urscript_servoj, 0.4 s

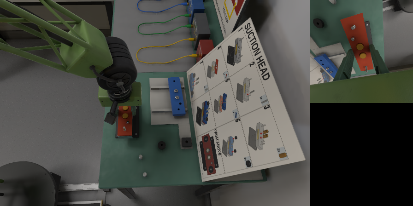R joints -3 27 115 0 38 -72, 733 30 77, 0 0 -100, -97 26 0, 43. Torso joints 537. Base. Camera 726 -272 674, 16 45 -88, 95 -30 2
servoj([-0.0445, 0.4675, 2.0083, 0.0001, 0.6628, -1.2649])
rq_move(149)
set_torso([0.537])
set_base([0.000, 0.000, 0.0000])

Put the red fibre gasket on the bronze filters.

servoj([-0.0443, 0.4758, 2.0140, 0.0005, 0.6486, -1.2653])
rq_move(117)
set_base([0.000, 0.000, 0.0001])
